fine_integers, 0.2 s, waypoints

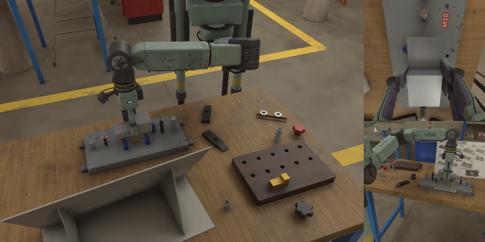R 609 -327 94, 0 0 -100, -97 -26 0, 56. Base. Camera 1359 -198 731, -76 3 -65, 6 100 -2
60905,-32716,9395,24895,-19149,15,5554,0,0,0

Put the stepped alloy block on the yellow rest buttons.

60942,-32639,9625,24898,-19172,4,4319,-1,18,-1
